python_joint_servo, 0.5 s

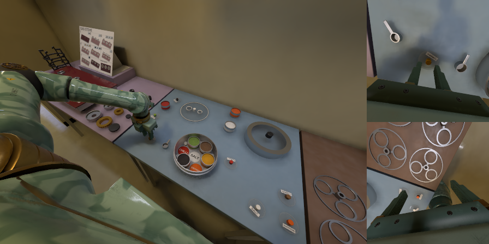R joints 118 88 -114 126 -125 107 -121, 339 -401 178, -1 0 -100, -82 -58 1, 110. L joints 101 75 -124 116 99 -76 65, 366 383 47, -1 1 -100, 0 -100 -1, 32. Torso joints 357. Base. Camera 128 40 553, 59 34 -73, 50 -87 0
right.servo_j([2.059, 1.544, -1.995, 2.204, -2.179, 1.866, -2.119])
right.gripper.move(0.110)
left.servo_j([1.766, 1.304, -2.164, 2.026, 1.725, -1.327, 1.140])
left.gripper.move(0.032)
torso.move(0.357)
base.move(0.000, 0.000, 0.000)

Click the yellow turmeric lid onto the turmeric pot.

right.servo_j([2.058, 1.543, -1.995, 2.203, -2.179, 1.865, -2.119])
left.servo_j([1.729, 1.273, -2.165, 1.987, 1.700, -1.281, 1.126])
